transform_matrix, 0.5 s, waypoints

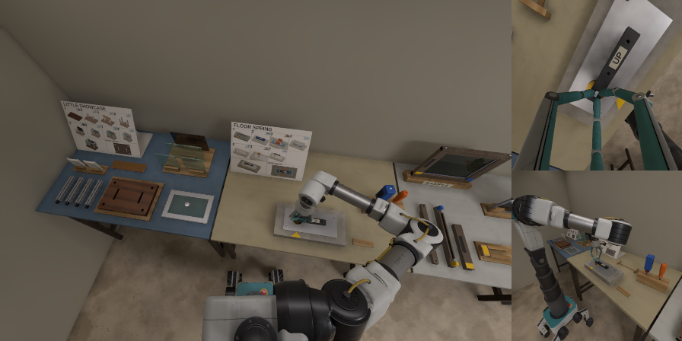R 396 -220 91, 1 0 -100, -98 18 -1, 9, tips 0 -11 199, 10 6 198, -9 5 199. Base. Camera 47 -10 1159, 50 0 -87, -1 -100 0
matrix: -0.179 -0.984 0.008 0.396 -0.984 0.179 0.004 -0.220 -0.005 -0.007 -1.000 0.091; gripper: 0.009; thumb: 0.000 -0.011 0.199; index: 0.010 0.006 0.198; middle: -0.009 0.005 0.199
base: 0.000 0.000 0.000

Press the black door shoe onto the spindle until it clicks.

matrix: -0.178 -0.984 0.005 0.395 -0.984 0.178 0.004 -0.219 -0.005 -0.004 -1.000 0.079; gripper: 0.016; thumb: 0.000 -0.015 0.201; index: 0.012 0.007 0.200; middle: -0.012 0.007 0.200
